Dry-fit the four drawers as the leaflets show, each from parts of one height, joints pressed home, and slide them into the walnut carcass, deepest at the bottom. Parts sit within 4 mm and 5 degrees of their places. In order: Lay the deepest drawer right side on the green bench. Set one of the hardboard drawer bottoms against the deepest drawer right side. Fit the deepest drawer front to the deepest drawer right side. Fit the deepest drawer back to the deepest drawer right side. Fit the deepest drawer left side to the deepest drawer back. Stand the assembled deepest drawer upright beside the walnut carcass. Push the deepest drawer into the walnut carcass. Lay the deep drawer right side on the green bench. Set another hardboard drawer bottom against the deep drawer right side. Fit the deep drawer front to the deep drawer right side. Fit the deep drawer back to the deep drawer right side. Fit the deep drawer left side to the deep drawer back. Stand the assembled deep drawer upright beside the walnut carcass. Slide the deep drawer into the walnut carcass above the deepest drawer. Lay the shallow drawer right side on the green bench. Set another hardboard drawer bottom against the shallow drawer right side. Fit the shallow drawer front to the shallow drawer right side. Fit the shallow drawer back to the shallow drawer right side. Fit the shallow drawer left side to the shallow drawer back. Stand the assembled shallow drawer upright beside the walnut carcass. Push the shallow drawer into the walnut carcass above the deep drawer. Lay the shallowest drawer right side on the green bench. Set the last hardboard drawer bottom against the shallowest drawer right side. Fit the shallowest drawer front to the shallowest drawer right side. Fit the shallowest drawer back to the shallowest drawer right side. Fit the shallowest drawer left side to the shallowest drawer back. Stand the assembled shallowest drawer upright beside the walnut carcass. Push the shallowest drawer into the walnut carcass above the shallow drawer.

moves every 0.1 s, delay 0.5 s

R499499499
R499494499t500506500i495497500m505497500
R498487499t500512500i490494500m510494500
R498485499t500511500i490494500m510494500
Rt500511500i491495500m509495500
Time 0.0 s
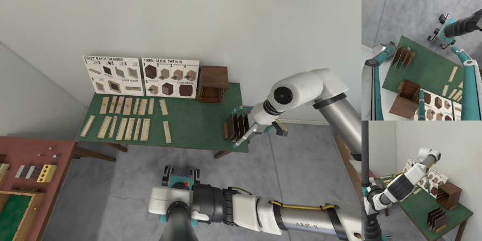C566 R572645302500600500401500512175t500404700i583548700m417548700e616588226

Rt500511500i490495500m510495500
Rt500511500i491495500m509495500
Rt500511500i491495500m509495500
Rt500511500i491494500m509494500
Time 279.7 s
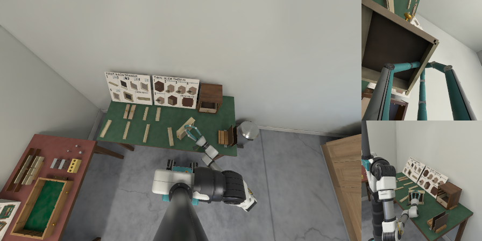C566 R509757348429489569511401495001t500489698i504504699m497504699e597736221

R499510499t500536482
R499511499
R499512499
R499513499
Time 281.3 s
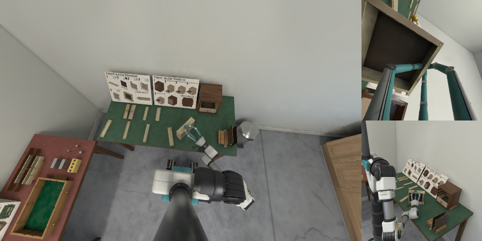C566 R509759349429486569510401490004t500495695i503510699m497510700e595738222

Rt500505498i486486490m514486490
R500500499t500486503i511500499m489500499
R499500499t500482504i517504501m482504501
R499500499t500481504m483504502
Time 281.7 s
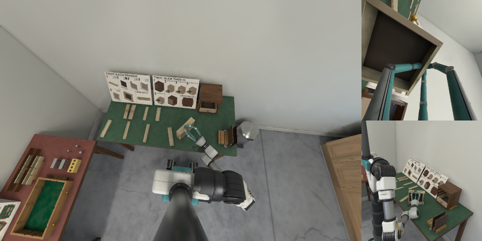C566 R509759349429487569510401491004t500495696i503509699m497509700e596737222

R500498499500500499500t500493501i511502501m488502501
R500496499t500500499
R500495499t500502500i501500500m499500500
R499495499t500501500i499500500m502499500
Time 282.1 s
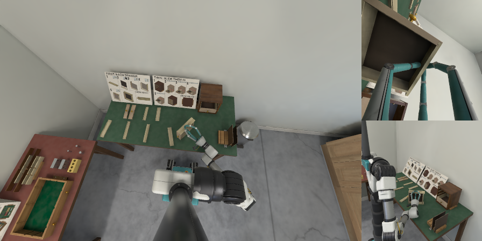C566 R509759349429488569509401492021t500481698i512511699m488511699e597737222

R499495499
hold
hold
hold
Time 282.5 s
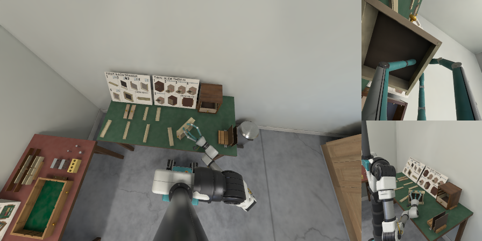C566 R510759348428489569508401492039t500475699i523513700m477513700e597736221

R504498495501500501500
R510498489502500502500
R516499483
R519499480
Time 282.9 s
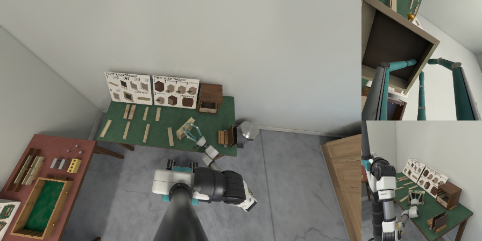C566 R510757348428489569508401492036t500476699i522513700m479512700e598736221

R519499481
R516499483
R510499489
R504499494
hold
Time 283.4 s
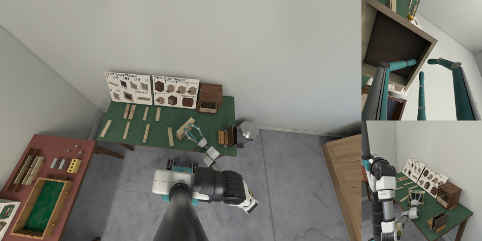C566 R513757345429487569510401491036t500476699i522513700m479512700e600734217

hold
hold
R499500500501500499500
R497499499503500497500
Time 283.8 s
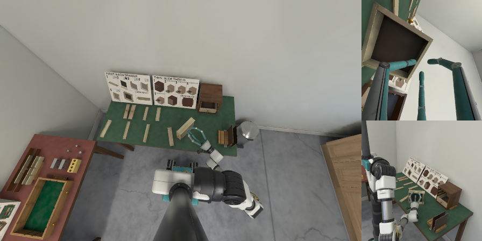C566 R518757340429486569510401491036t500476699i522513700m479512700e602730213

R494498496508501492500
R490497493514501485500e488504489
R485498489520502478500e481506484
R482500487525502472500e476506481
R481503484529502467500e473506478
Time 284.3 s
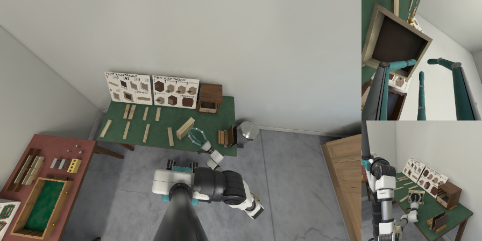C566 R519757339429486569509401490036t500476699i522513700m479512700e602731213

R481507483532502462500e470505476
R482512482533502459500e468504474
R484518482532501457500e467502474
R486522482529501457500e467501474
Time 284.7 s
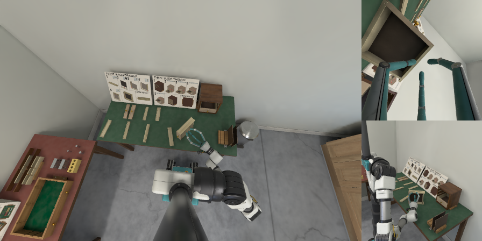C566 R514757336427488567487405470036t500476699i522513700m479512700e597732209

R490525483526500459500e469499476
R493525485522499463500e473498479
R496523488518499469500e477497483
R497519490513499476500e483497487
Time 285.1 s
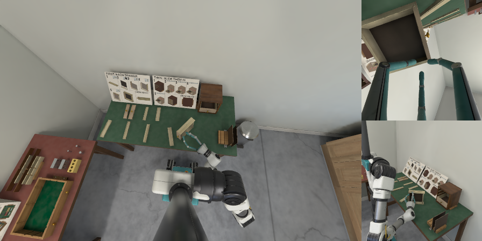C566 R509761331425498567449438440036t500476699i522513700m479512700e586734201

R498513494508499484500e489498491
R499507496504499491500e495499495
R499502499
hold
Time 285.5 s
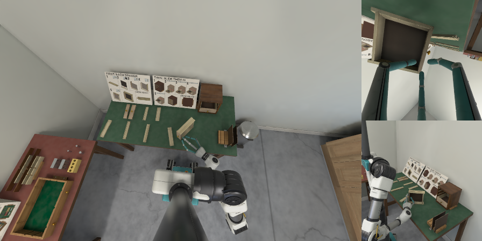C566 R506770325428512568431485429036t500476699i522513700m479512700e576734193

hold
hold
hold
R499500501
